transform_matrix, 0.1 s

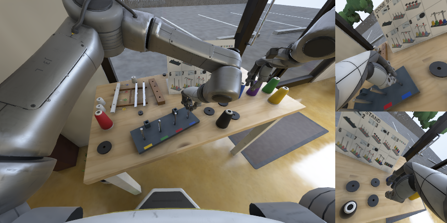R 520 -362 202, 0 0 -100, 98 -17 0, 16, tips 16 34 135, 26 67 136, 7 67 135, -11 43 72. L 496 -116 98, 5 3 -100, -87 -49 -6, 0, tips 17 -43 134, 26 -56 134, 7 -60 135, -11 -47 60. Base. Camera 133 -4 477, 67 -1 -74, -2 -100 0
right matrix: 0.175 0.985 -0.003 0.520 0.985 -0.175 0.000 -0.362 0.000 -0.003 -1.000 0.202; gripper: 0.016; thumb: 0.016 0.034 0.135; index: 0.026 0.067 0.136; middle: 0.007 0.067 0.135; ring: -0.011 0.043 0.072
left matrix: 0.492 -0.869 0.053 0.496 -0.870 -0.492 0.025 -0.116 0.004 -0.059 -0.998 0.098; gripper: 0.000; thumb: 0.017 -0.043 0.134; index: 0.026 -0.056 0.134; middle: 0.007 -0.060 0.135; ring: -0.011 -0.047 0.060
base: 0.000 0.000 0.000

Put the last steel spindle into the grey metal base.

right matrix: 0.175 0.985 -0.003 0.520 0.985 -0.175 0.000 -0.362 -0.001 -0.003 -1.000 0.202; ring: -0.011 0.043 0.071
left matrix: 0.492 -0.869 0.053 0.494 -0.870 -0.492 0.026 -0.116 0.003 -0.059 -0.998 0.096; thumb: 0.013 -0.052 0.131; index: 0.025 -0.055 0.134; middle: 0.006 -0.052 0.132; ring: -0.011 -0.046 0.061
